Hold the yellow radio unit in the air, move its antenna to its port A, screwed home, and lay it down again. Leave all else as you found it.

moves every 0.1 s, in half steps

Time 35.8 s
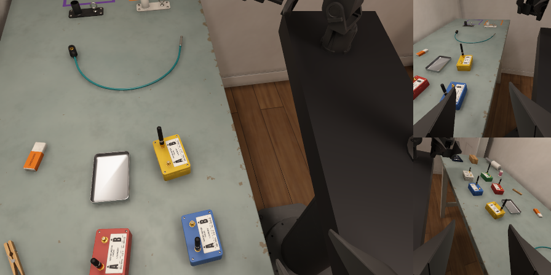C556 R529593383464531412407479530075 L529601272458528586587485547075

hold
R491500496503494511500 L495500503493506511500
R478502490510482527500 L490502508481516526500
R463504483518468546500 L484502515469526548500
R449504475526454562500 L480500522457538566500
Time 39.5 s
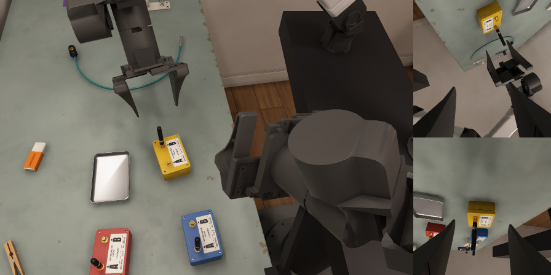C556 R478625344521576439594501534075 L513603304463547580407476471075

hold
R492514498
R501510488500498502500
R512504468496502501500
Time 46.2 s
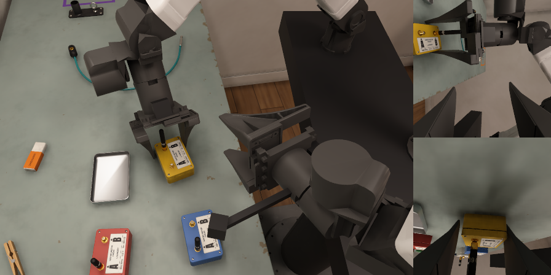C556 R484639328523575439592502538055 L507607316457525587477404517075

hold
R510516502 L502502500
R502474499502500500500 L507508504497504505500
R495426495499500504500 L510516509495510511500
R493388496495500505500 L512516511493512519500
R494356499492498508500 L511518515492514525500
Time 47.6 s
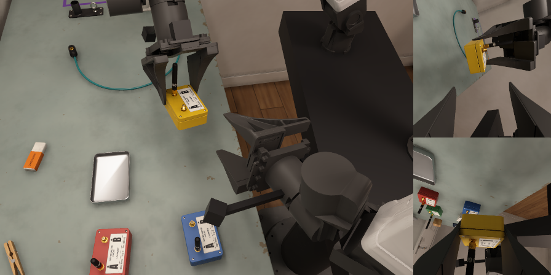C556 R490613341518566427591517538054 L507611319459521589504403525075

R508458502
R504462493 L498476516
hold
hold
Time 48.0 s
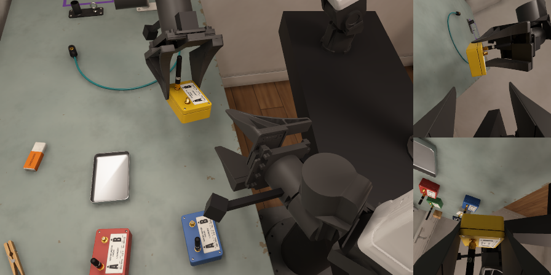C556 R491611342517562424589523539054 L507609319459519589510404525075

L486496523506500501500
L472510536508494494500
R500472492 L461522558509492488500
L453532575508492485495
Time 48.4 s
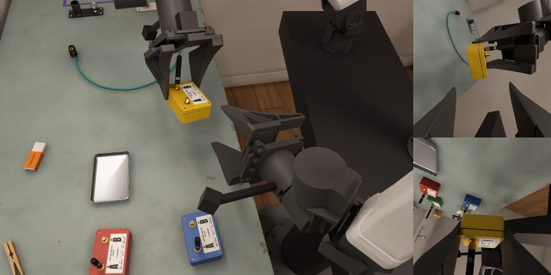C556 R490611342517562423589524539054 L504611323459519589508403524074

L449534582506492485500
L448534584503492488500
L452532577
L461534566
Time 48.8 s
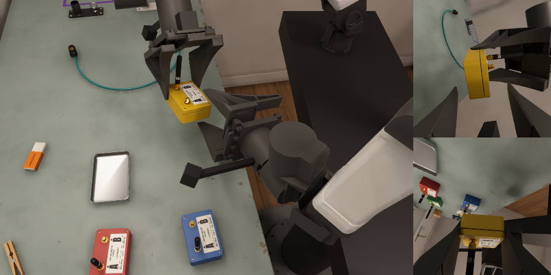C556 R490611342517562423589524539054 L498613335458516589505402520070

L473536551
L481532536496496491497
L488528524
hold
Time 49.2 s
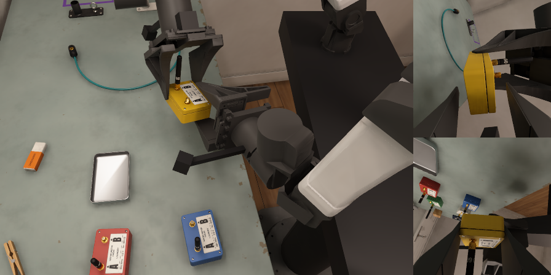C556 R490611342517562423589524539054 L495615339458517589503402521067

hold
hold
hold
hold
L498516508497500495460
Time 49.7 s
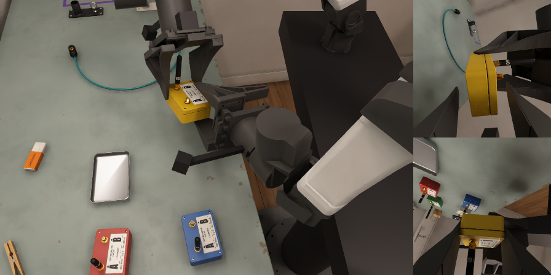C556 R490611342517562423589524539054 L495615340457518589503402521065

L500516508497500495460
L500516508497500495461
hold
hold
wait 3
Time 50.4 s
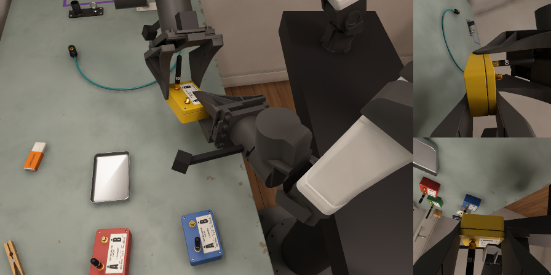C556 R490611342517562423589524539054 L495615340457517589503402521028

R500472492490498506520 L496488507503500505500
R500470492492500506500 L494460507509500513500
R500468500500502506500 L494450509
R500464506513504507500
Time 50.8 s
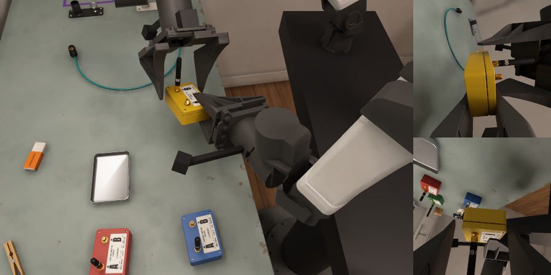C556 R491610342517561423589525539074 L495615340457519589502402521028

R501452511518506509500
R502444515526508511500
R504434516529512507500 L494448509
R504430516531522499500
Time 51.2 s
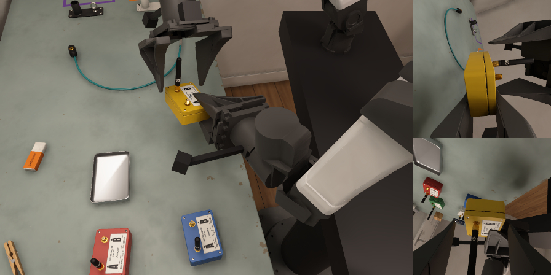C556 R491605342514567427589524539074 L495615340457518589502402521028

R504444516536552470500
R506462518543584436500
R508470518545616412500
R510476519545640396497
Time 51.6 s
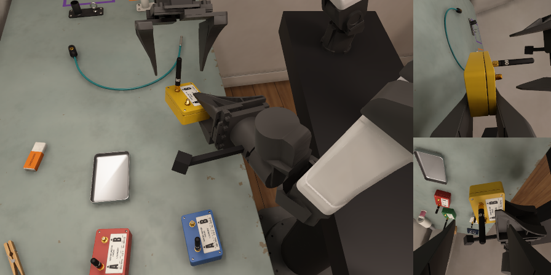C556 R490597343507575434598506516073 L495615340457518589502402521028

R511488521543658385500
R517492525542670381496
R517488523539678384500
R516480520536682389497
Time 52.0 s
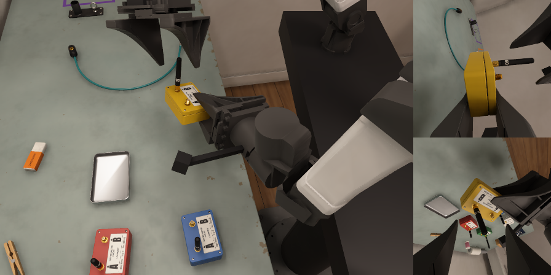C556 R490595345502582443582466454064 L495615340457518589502402521028

R518470517532686397500
R518464517528688404497
R507464512522690413500
R497464505517692422495
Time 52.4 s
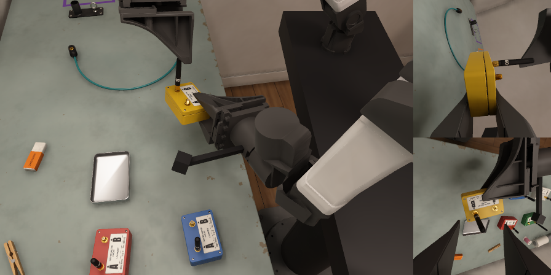C556 R492592347498588453514453413056 L495615340457518589502402521028

R493462504514694429500
R493462504510696435495
R489464501507698440500
R486468499505698446494
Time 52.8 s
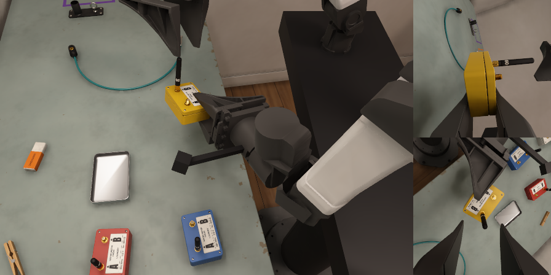C556 R494588347492592462438466429045 L495615340457518589502402521028

R484474500501684453500
R482480500501666461488
R482486500499634471500
R484494500499604479500
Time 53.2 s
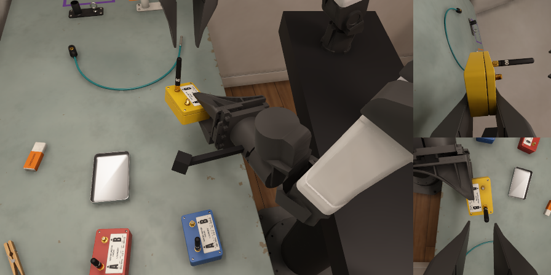C556 R493586346487595471403482483033 L495615340457518589502402521028

hold
R486498505500548494500
hold
hold
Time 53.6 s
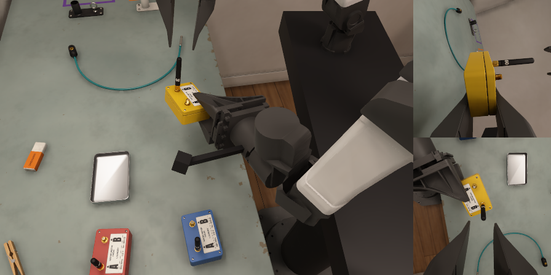C556 R491587347486596474401487506033 L495615340457518589502402521028

R496514493497506497500
R498534485496500493500
R497550481494498492500
R493562478494500490496
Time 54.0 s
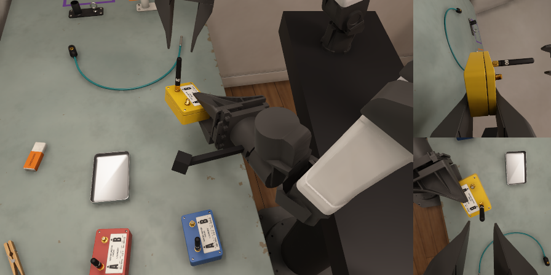C556 R491588346487595473401488507033 L495615340457518589502402521028

R491572477
R489574477496502493496
R489566477
R489556479
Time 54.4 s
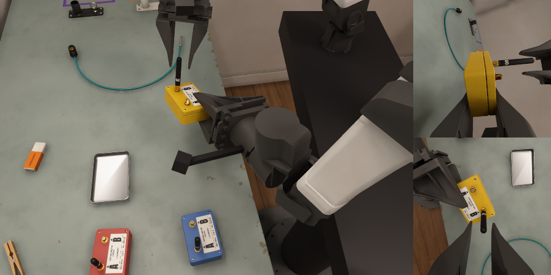C556 R491597345490596473401491508028 L495615340457518589502402521028

R490544481
R491536485498502500500
hold
hold
